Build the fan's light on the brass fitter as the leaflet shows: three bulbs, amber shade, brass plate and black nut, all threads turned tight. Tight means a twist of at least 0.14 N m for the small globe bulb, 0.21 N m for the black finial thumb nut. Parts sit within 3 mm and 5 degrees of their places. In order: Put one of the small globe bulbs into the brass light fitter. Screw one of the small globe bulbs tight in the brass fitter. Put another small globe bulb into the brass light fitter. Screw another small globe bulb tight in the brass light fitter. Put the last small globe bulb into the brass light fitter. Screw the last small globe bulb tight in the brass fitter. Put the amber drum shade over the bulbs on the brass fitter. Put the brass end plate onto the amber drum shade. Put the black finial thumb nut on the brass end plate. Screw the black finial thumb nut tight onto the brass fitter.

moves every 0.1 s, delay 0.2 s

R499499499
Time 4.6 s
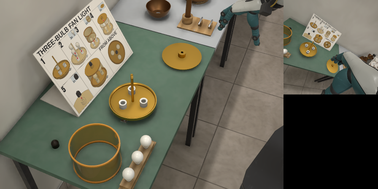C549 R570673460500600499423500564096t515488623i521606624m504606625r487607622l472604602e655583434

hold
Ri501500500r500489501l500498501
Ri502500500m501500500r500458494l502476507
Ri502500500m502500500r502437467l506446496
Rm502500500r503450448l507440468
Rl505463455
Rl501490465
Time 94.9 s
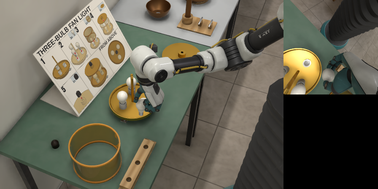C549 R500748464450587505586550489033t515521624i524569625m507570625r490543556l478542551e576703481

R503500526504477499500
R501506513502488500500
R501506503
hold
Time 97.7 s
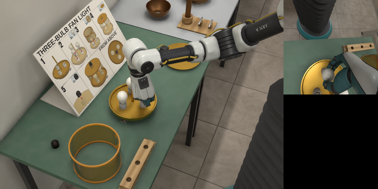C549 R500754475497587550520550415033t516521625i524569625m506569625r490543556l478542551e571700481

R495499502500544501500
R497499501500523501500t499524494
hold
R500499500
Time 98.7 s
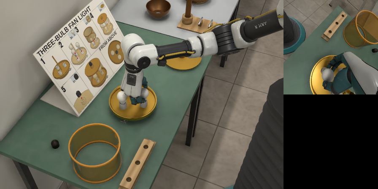C549 R499754475524587543468549419035t517519625i524570626m506569626r490543556l478542551e570698484

R504498499500469500500i500503500
R506498498499455500500t500499500i500503500m500503500
R507498498499450500500t499501500r500498503l500498503
R507498500499449500500t499502500r500497504l500499503
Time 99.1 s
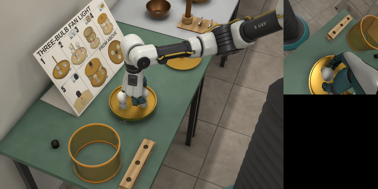C549 R499754475511587548493549413044t517515625i524574626m506575626r490543556l478542551e571699482

R506498502499450500500r500498507l501498506
R505498503498450500500l501499503
R505498503499449499500t499501500r500499503
R504498503500450499500r500500502l500500502
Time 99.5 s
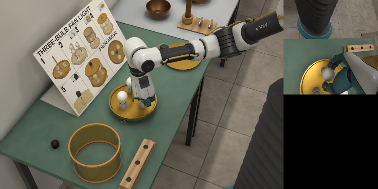C549 R500754476476588542553548430044t516517625i524576626m506576626r490540562l478540555e573700483

R504499503500449499500r500500502
R502499503500449500500r500500502
R501498504500450500500l500500502
R501498503500460500500r500500501
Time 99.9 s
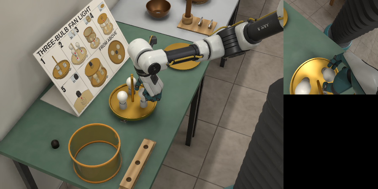C549 R501754476455588514587547485043t515518625i524576626m506576626r490540565l478540558e577701485

R501498501500480500500
hold
R500499499l501499500
R500499499
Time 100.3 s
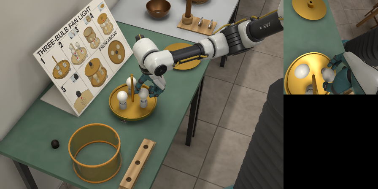C549 R501754477453588492585547524043t515518625i524576626m506576626r490540566l478540559e579701487

R500499499500500500500t500506500i500494500m500495500
hold
Rt500506500i500493500m500494500
Rt500502499i499497499m500499499
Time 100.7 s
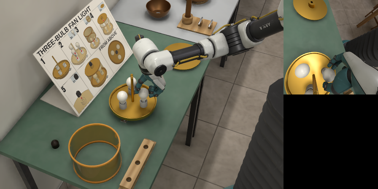C549 R501754477453588492585547524038t515520625i524573626m506573626r490540566l479539559e579701487

Rt501511497i499494498m500495498r500500499l500501499
Rt501520495i498491498m500492497r500500497l500500498
R501498498500511500500t502525493i499488497m500489496l501500497
R501498496500531500500r500500497l501500497
R500498495500545500500r500500497
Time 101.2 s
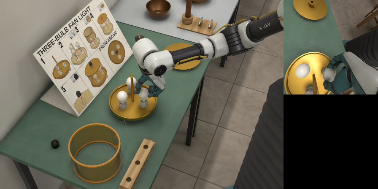C549 R500754477453588495586547519033t515522624i524570625m506571625r490540564l479539557e579701486

R499498494500550500500t502517496i498492498m499493498r500500497l500500498
R499498494500551500500r500500497l500500498
R498498494500551500500r500500497l500501498
R497498495500551501500i499491498m500492498r500501497l500501498
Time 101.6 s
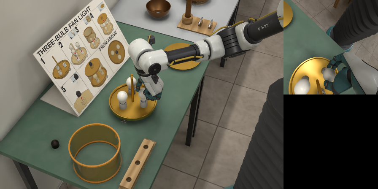C549 R501754476461588527579547459033t514522624i524571625m506572625r490540560l479539554e575701483

R496498496500551501500
R495498497500551501500l500501498
R495498498500550500500r500501499
R495498499501550500500t502519496i498490498m499491498l500501499
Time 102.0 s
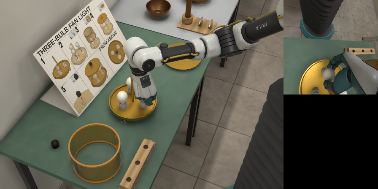C549 R500754476489588546530547417033t515522624i524571625m506572625r490541557l479540552e572699483

R494498500501551501500t501516497i498491498m500492498r499501499
R495498500501540501500t501519496i498489498m500491498r499501499
R498498500500520501500t501521494i498488497m500491497r499501499
Rt501524493i498487497m499490496r500502499
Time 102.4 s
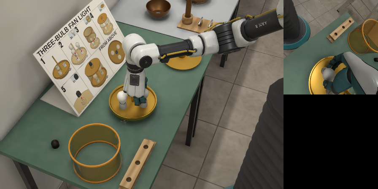C549 R499755475523588542469547418033t516522625i524570626m507571625r490542556l478541551e572698485

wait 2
Rt500512498i499494499m500495499r500499500
Rt500499500i500499500m501500500
Rt500498500i500502500m500502500
R500498500501496500500t500496500i500504500m500504500
R503498499500479500500t500497500i500504500m500504500
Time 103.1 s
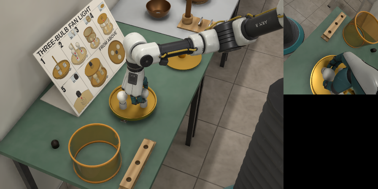C549 R499754475523588541467547418036t516521625i524571626m507572625r490542556l478542551e572697486

R505499498500460500500
R506499498500450500500t500499500i500502500m500501500r500499502l500499501
R506498499500449499500t499500500r500499506l501497503
R506498500500449499500r500500505l501498505
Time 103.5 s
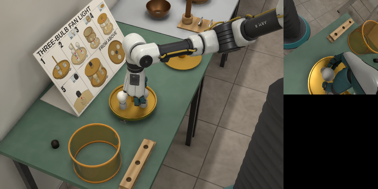C549 R499754475505588547500547412043t516517625i524575626m506576625r490542556l478541551e572699484

R506499501500450500500r500499503
R505499503500449500500i500499500r500500502
R504498503500449500500r500500502l500500502
R503498504500449500500r500500502
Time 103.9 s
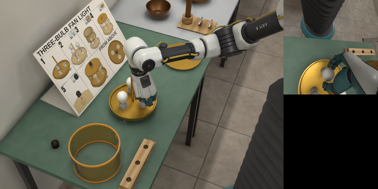C549 R500754476472588538560547435043t516517625i524576626m506576625r490541562l479539556e574701483

R503499504500450500500r500500502l500500502
R502499504500450500500r500500502
R501498504501453499500r500500502l500500502
R500498502501469499500
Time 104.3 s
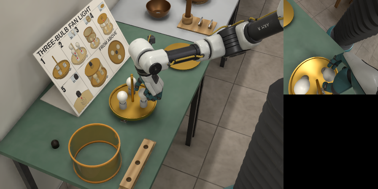C549 R501754476454588509588547492043t516517625i524576626m506576625r490541564l478539558e578701486

Rr500499501
hold
hold
hold
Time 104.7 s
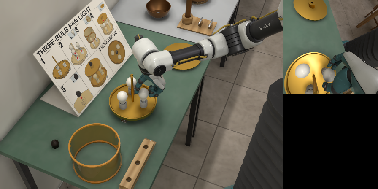C549 R501754477454589493585546525043t516517625i524576626m506576625r490540566l478539560e579701486

hold
hold
R500499499
hold
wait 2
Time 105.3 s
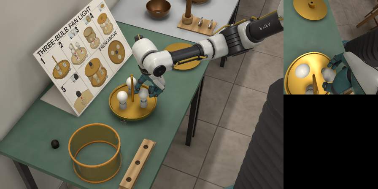C549 R500755477454589493585546524043t516517625i524576626m506576625r490540566l478539560e579701486

Rt499506500i500493500m500495500
hold
Rt500506500i499493500m500495500
Rt500504499i499496499m500498499
Rt501513497i499492498m500495498r500500498l501500498
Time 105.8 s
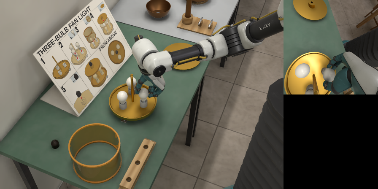C549 R501755477454589493585546524035t515521625i524571626m506572626r490540566l478539560e579701486

R500498499500503501500t502522494i499488497m500491497r500500497
R501498497500520501500t502524493i498487496m500489496r500500497l501501497
R501498495500539500500i498486496m499488496r500500497
R500498494500549500500r500500497l501500498
R499498494500551500500t503523494r500500497l500500498
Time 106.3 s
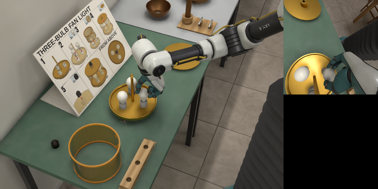C549 R500755477453588506588547500033t514523624i524570626m506572625r490540563l479540557e577702485

R498498494500551501500r500500497l500500498
R497498495500551501500
R496498496500551501500m500489497r500501497l500501498
R495498497500550500500
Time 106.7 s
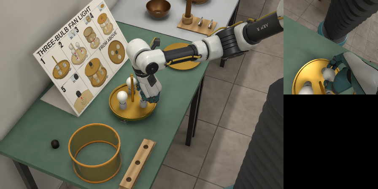C549 R500755476474588539558547434032t515523624i525570626m506571625r490540559l479540554e574701483

R495498497500550500500
R494498498500551501500r499501499l500501498
R494498500501551501500
R495498501501548501500
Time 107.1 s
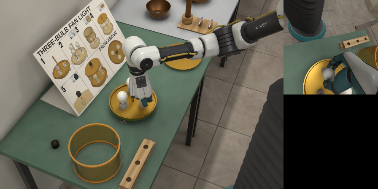C549 R500755475507588547499547412032t517523624i525570626m506571625r490541557l478541552e571699484

R496498500501531501500t500524493r500501499
hold
hold
hold
